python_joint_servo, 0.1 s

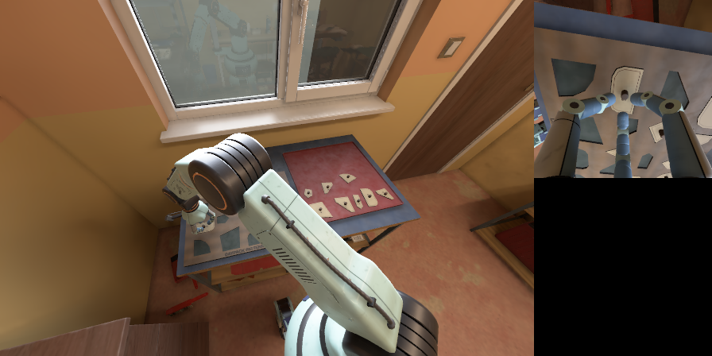R joints -41 51 84 -7 42 68, 412 386 45, -1 -1 -100, 93 -37 -1, 26, tips 0 -21 146, 18 11 146, -19 11 147. Torso joints 289. Base. Head -13 52. Camera 45 194 754, 61 -14 -78, -22 -98 0
arm.servo_j([-0.723, 0.884, 1.458, -0.122, 0.727, 1.194])
arm.gripper.move(0.026)
arm.move_thumb(0.000, -0.021, 0.146)
arm.move_index(0.018, 0.011, 0.146)
arm.move_middle(-0.019, 0.011, 0.147)
torso.move(0.289)
base.move(0.000, 0.000, 0.000)
head.move(-0.222, 0.900)

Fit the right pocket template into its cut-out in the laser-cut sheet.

arm.servo_j([-0.682, 0.811, 1.567, -0.122, 0.690, 1.156])
arm.gripper.move(0.027)
arm.move_index(0.019, 0.011, 0.146)
arm.move_middle(-0.018, 0.011, 0.147)
head.move(-0.222, 0.898)
